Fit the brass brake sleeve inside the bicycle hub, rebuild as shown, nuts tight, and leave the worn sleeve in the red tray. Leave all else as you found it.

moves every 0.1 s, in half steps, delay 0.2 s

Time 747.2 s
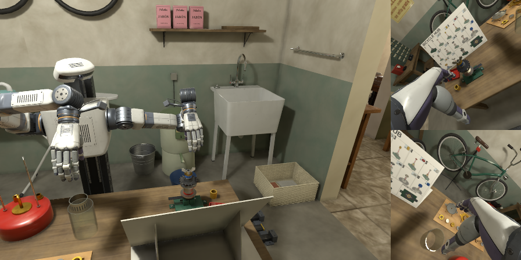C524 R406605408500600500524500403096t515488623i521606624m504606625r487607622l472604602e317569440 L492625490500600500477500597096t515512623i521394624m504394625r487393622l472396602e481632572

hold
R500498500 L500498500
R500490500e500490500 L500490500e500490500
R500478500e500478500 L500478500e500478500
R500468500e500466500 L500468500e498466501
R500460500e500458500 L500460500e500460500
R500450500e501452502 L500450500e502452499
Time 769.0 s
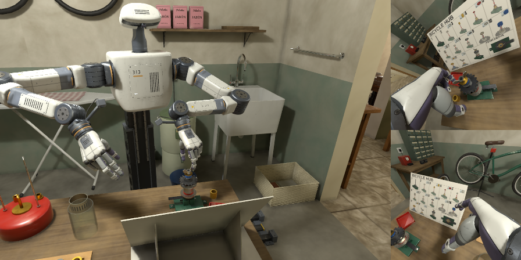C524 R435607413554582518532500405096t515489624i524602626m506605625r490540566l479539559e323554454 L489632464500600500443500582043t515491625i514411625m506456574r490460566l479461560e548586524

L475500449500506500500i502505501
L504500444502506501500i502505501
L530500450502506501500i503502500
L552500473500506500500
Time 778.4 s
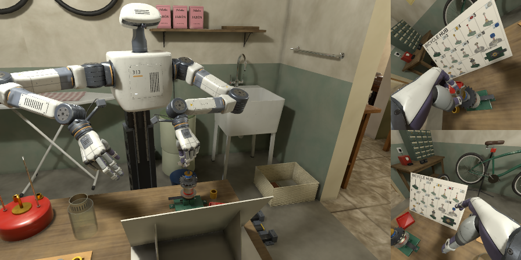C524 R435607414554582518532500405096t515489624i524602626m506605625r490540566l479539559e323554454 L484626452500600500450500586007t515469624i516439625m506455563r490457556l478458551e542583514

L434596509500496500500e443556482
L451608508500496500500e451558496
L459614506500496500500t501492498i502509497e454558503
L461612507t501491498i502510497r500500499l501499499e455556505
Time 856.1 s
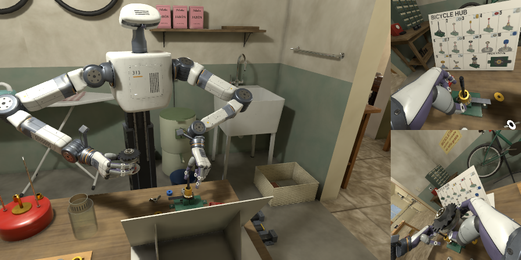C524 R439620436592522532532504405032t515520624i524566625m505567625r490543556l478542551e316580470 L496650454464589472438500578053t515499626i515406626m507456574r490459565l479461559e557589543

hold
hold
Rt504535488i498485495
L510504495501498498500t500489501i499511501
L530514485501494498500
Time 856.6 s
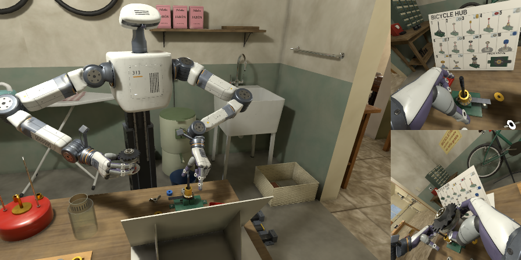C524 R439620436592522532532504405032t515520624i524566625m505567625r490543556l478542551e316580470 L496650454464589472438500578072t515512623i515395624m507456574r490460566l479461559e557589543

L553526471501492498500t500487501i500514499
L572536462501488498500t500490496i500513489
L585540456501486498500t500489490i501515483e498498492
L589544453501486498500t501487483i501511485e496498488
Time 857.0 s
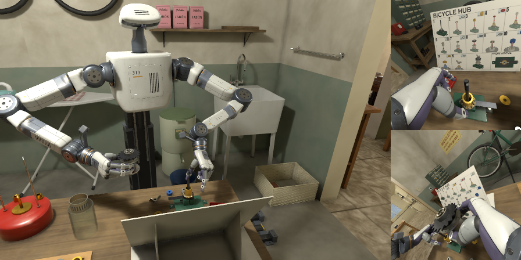C524 R439620436592522532532504405032t514520624i523566625m505567625r490543556l478542551e316580470 L502653450466590471435500576052t515499624i515409624m507456574r490460566l479461559e556589543

L589542453501486498500i501503493e494498482
L586544454501486498500t500495492i500503498
L575540461501488498500t500497497i500503500
L548538475501492498500t500499500i500501500
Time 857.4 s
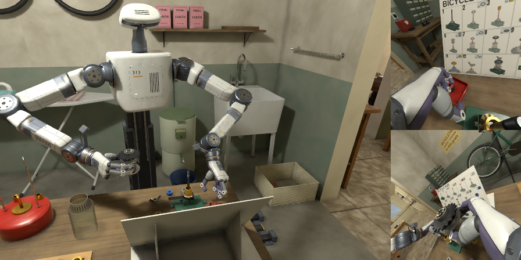C524 R439620436592522532532504405032t514520624i523566625m505567625r490543556l478542551e316580470 L519662441470590469428500570031t516485608i516423608m507456574r490460566l479461559e555589540

L523528488t500493498i501507498m500500499r500500499l500499499
Lt500498499i500501499m499500500r499500500l500499500
L501502498
Lm500500501r500500501l500500501
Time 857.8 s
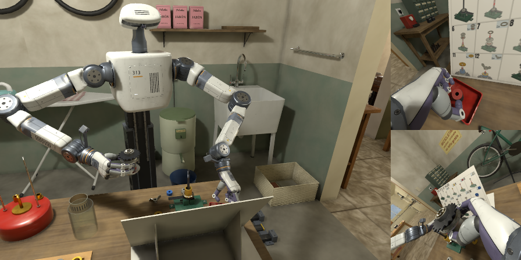C524 R439620436592522532532504405032t514520624i523566625m505567625r490543556l478542551e316580470 L528669437472591469425500566024t516480607i517428607m507456573r490460566l479461559e553591538

Li500499501
hold
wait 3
L502508501
L502516501t501495500i501506500
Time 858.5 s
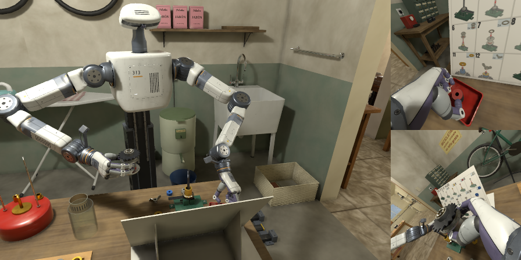C524 R439620436592522532532504405032t514520624i523566625m505567625r490543556l478542551e316580470 L528669436472591468425500566025t516481606i517426608m506456574r490460566l478461560e553591538

L500516500t501489500i501512500
L500510500
L500504500t501493500i500505500
Lt500502499i500502498r500500499
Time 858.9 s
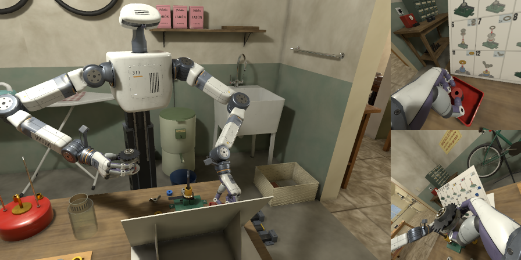C524 R439620436592522532532504405032t514520624i523566625m505567625r490543556l478542551e316580470 L528671436472591468425500566013t517474607i517435608m506456574r490460566l478461560e552593538

Lt500499498i501506497m500500497r500500497l501500498
Lt500494496i502509495
Lt500492497m500500497r500500497l501500497
Lt500489496i502511496m500500497r500500497
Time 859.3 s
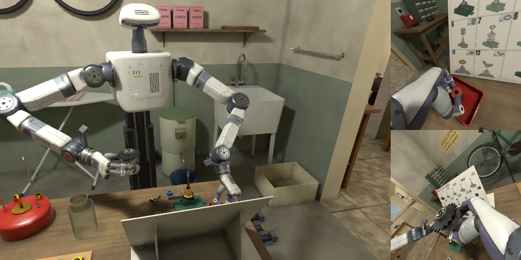C524 R439620436592522532532504405032t514520624i523566625m505567625r490543556l478542551e316580470 L528671436472591468425500566014t517474606i518436607m507456572r490460564l479461558e552593538

Lm500500497r500500497l501500497
Li502512495m500500497r500500497
Lm500500497r500500497l500500498
L500498500m500500497r500500497l500500498
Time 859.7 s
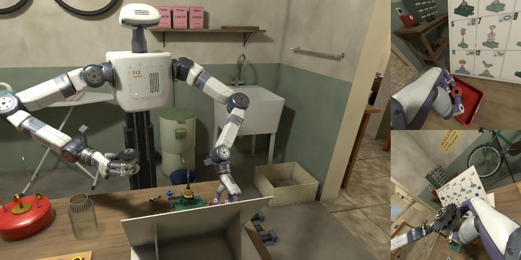C524 R439620436592522532532504405032t514520624i523566625m505567625r490543556l478542551e316580470 L528671436472591468425500566013t518473607i518435608m507456569r490460561l479461555e552593538

L500490500
L497474501m500500497r500499498l500499498
L493456503e514474504
L483438508500502500500e519466504
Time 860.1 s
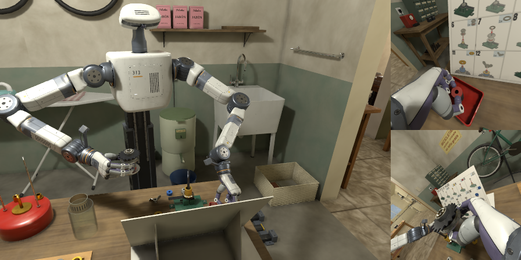C524 R439620436592522532532504405032t514520624i523566625m505567625r490543556l478542551e316580470 L528669436472591468425500566013t517473607i518435608m507456565r491460558l479460553e553592538

L469418512500506500500m500499498r499499499l500499499e524456507
L460404516500508500500
L456396518500508500500
L455396517500508500500r500498499l500499499
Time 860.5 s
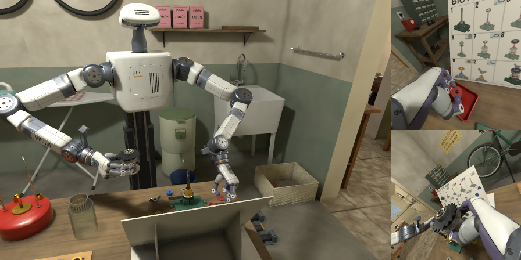C524 R439620436592522532532504405032t514520624i523566625m505567625r490543556l478542551e316580470 L523655438471591469427500568013t517473607i518435608m507455563r490459557l478459552e557585540

L455396517500510500500e516452500
L448402520500510500500e514452497
L439408524502510501500
Rt506535489i498484495 L424430529502510501500
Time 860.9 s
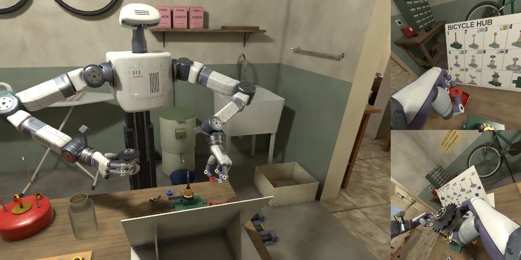C524 R439620436592522532532504405032t514520624i523566625m505567625r490543556l478542551e316580470 L515635442470591470431501572013t517473607i518435608m507455562r490457556l478458551e560576541

L411458535500508500500
L411492535500508500500
L426522530500508500500e482524475
L454542519e486524484
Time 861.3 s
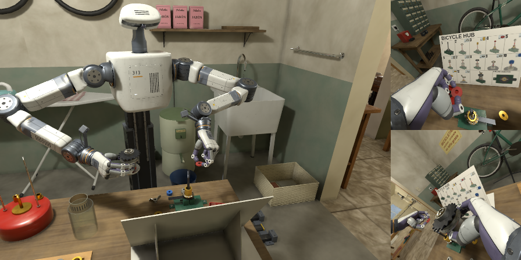C524 R439620436592522532532504405032t514520624i523566625m505567625r490543556l478542551e316580470 L499626448468591472435501576013t517473607i518435608m507455562r490457556l478458551e559575537

L478546510500504500500
L495536501
hold
L502504501
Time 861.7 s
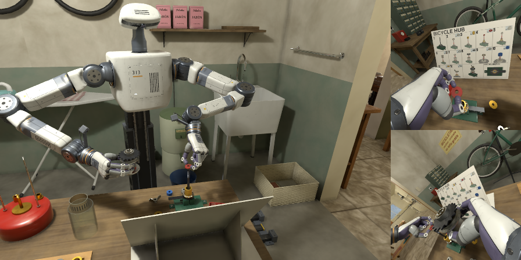C524 R439620436592522532532504405032t514520624i523566625m505567625r490543556l478542551e316580470 L492634450468591474437500578013t517473607i518435608m507455562r490457556l478458551e557579535

hold
hold
hold
L500500500
hold
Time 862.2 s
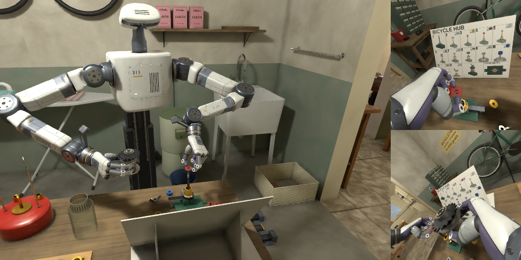C524 R439620436592522532532504405032t514520624i523566625m505567625r490543556l478542551e316580470 L493634450468591473437500578013t517473607i518435608m507455562r490457556l478458551e557580535

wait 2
L499500502
L500502504
L499502506
Rt504535489 L500504504
L499504502
L500508500
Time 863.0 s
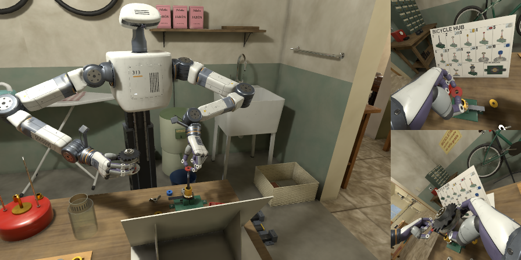C524 R439620436592522532532504405032t514520624i523566625m505567625r490543556l478542551e316580470 L492634451468591473437500578013t517473607i518435608m507455562r490457556l478458551e557580535

L500508500
L500510500
L500510500
L499510502
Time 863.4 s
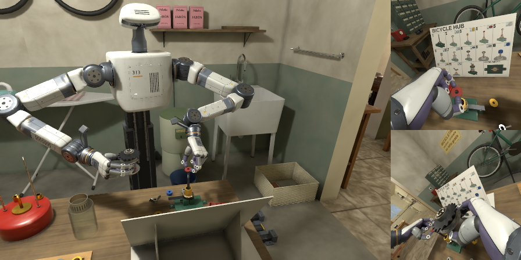C524 R439620436592522532532504405032t514520624i523566625m505567625r490543556l478542551e316580470 L492636451468591473437500578013t517473607i518435608m507455562r490457556l478458551e557581536

L499508502
hold
hold
hold
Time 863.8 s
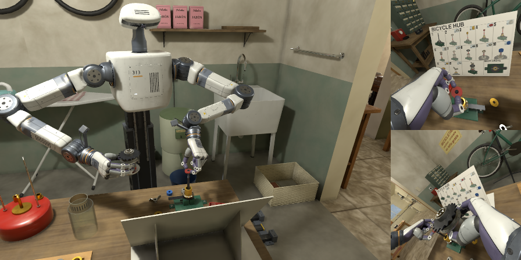C524 R439620436592522532532504405032t514520624i523566625m505567625r490543556l478542551e316580470 L492638451468591473437500578013t517473607i518435608m507455562r490457556l478458551e556582536

L499522502t501490494i501512495
L500544500e495518501
L502562501e492526502
L502564501e489528503
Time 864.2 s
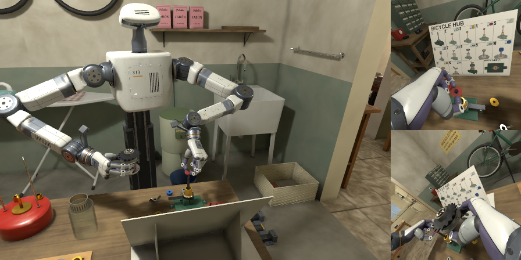C524 R439620436592522532532504405032t514520624i523566625m505567625r490543556l478542551e316580470 L492642451468591474438500578013t518473607i517435609m507455562r490457556l478458551e556584536

L502564501e488530504
L500558500
L500544500
L500530500
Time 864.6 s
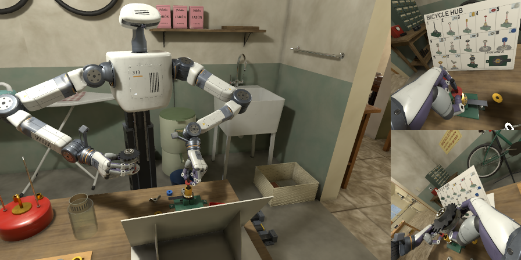C524 R439620436592522532532504405032t514520624i523566625m505567625r490543556l478542551e316580470 L492654451467591474438500578013t519473607i517435609m507455562r490457556l478458551e553589536

L500514500
hold
hold
Lt499493497i502510496
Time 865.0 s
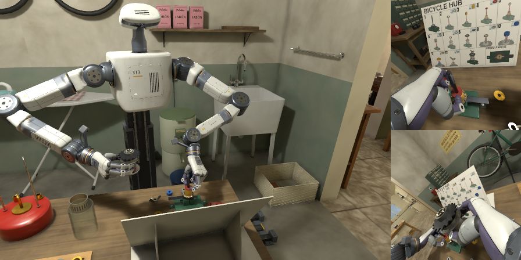C524 R439620436592522532532504405032t514520624i523566625m505567625r490543556l478542551e316580470 L492658451468591473437501578013t519473607i517435609m507455562r490457556l478458551e552592537

L500498500t500498499i501503499
L500494500t500501500i500499500
L502488501t500504500i499497500
L509468508t499506500i499494500
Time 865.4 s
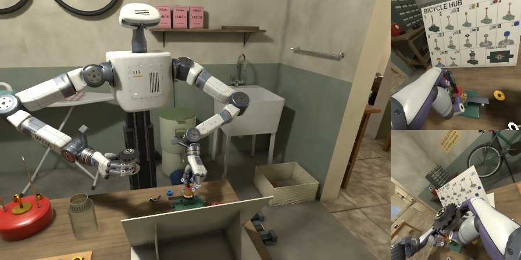C524 R439620436592522532532504405032t514520624i523566625m505567625r490543556l478542551e316580470 L492657451468591473437500578013t519473607i518435609m507455562r490457556l478458551e552591537

L514448516t499508500i499490499m500501505r500500503l501502502e522468513
L512430526499492502500t498506500m500502507r500501504l500501503e524464515
L500430535499484502500m500501509r500502507l501502506
L482464552499472502500t499501500r500501504l500501503
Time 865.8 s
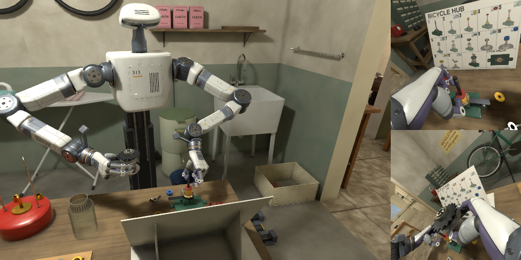C524 R439620436592522532532504405032t514520624i523566625m505567625r490543556l478542551e316580470 L494649453468591473436501577025t517481607i516426608m507456566r490458558l478459553e556587539

L470512566499464502500m500500505r500499504l501502503
L467568562499458502500r500500502l501501503e461576499
L475600548499458502500r500500502e448584497
L480616537497460501500l500500502e442586500
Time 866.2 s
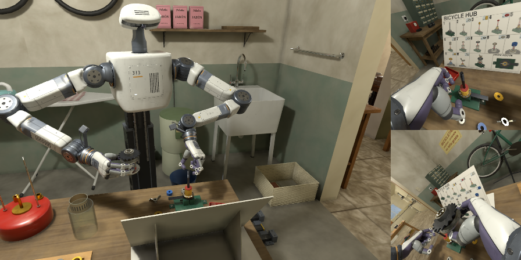C524 R439620436592522532532504405032t514520624i523566625m505567625r490543556l478542551e316580470 L490649464473590465421500561027t516482607i516424608m507457574r490458564l479461557e553594540

L481616535497462501500r500501501e440584506
L486594527497470501500r500501501e449564507
L491568518499482502500r500501501e465540507
L498538508500492500500
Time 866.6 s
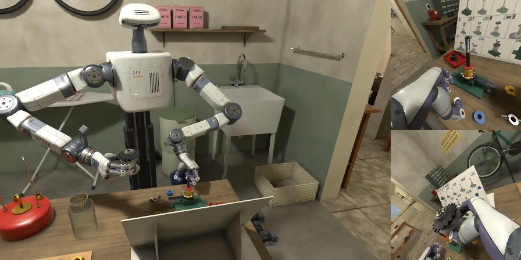C524 R439620436592522532532504405032t514520624i523566625m505567625r490543556l478542551e316580470 L487670470482589458408500540027t516482607i516424608m507457574r490459565l479461559e542609540

L498516503
L500502500
hold
hold
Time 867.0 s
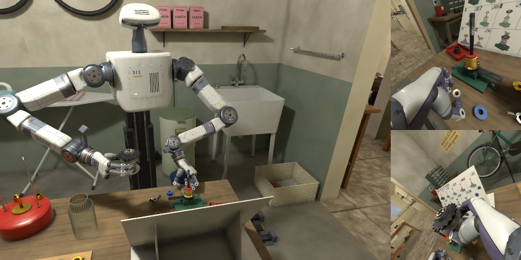C524 R439620436592522532532504405032t514520624i523566625m505567625r490543556l478542551e316580470 L487675471484589458407500537027t516482607i516424608m507457574r490460566l479461559e540611541

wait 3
L503518499
L503534499t501494500i501506500
L503534499t501488500i501512500
L500518500i501512500
Lt500494500i500505500
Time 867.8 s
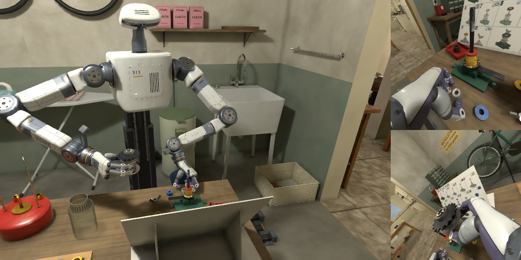C524 R439620436592522532532504405032t514520624i523566625m505567625r490543556l478542551e316580470 L487679471484589458407500537023t517479607i517427608m507457574r490460566l479461559e538613542

Lt499506499i500501499
Lt499503498i501505497m500500498r500500499l500499499
Lt499499498i501508496m500500497r500500497l501500497
Lt500495498i502508496m500500497
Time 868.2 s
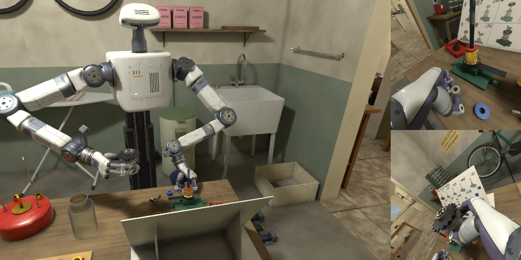C524 R439620436592522532532504405032t514520624i523566625m505567625r490543556l478542551e316580470 L487680471483589458407500537015t517475606i517434608m507457574r490460566l479461559e538613542

L499500502t500493499i501507498m500500497r500500497l501499497
Lt500495499m500500497r500500497l501499498
Lt499499499i500505499m500500497l500500498
Lt499499499i501506498m500500497r500500497l500500498
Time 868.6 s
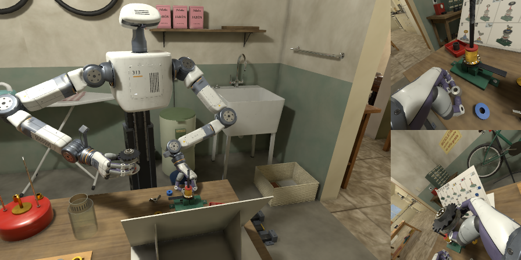C524 R439620436592522532532504405032t514520624i523566625m505567625r490543556l478542551e316580470 L487680471483589458407500537013t518474606i518435607m507457570r490460562l479460556e538613542

Lt499497498i501508497m500500497l500500498
Lt499497499i501506498m500500497r500499497l500499498
Lt499496498i501507497m500500497l500499498
Lt499496498i502508497m500499498
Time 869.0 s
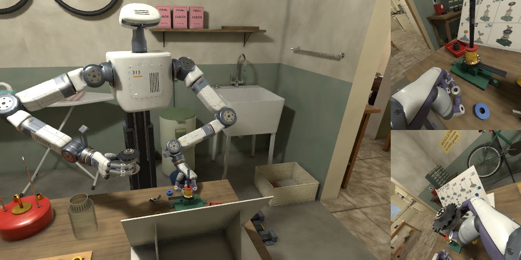C524 R439620436592522532532504405032t514520624i523566625m505567625r490543556l478542551e316580470 L487680471484589458407500537014t518474606i518436608m507457566r491460559l479460553e538613542

Lt499495497i502509496m500499498r499499499l500499499
Lt499494497i502511496m500499499
Li501511495m500499499r499499499l500499499
Lr500499499
